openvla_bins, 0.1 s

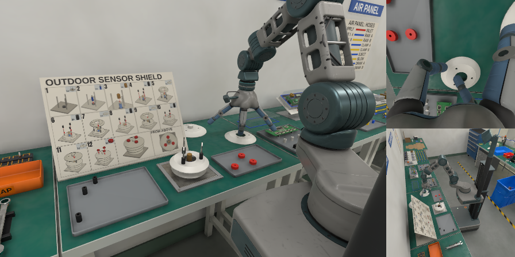R 189 1 900, -5 92 39, 18 -38 91, 26, tips 0 -23 158, 124 0 138, 0 22 158, -124 0 138. Base. Camera 411, 5 -92 -40

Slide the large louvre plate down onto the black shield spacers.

129 132 132 128 129 128 42 128 128 128 128 128 128 128 128 128 128 128 128 128 128 128
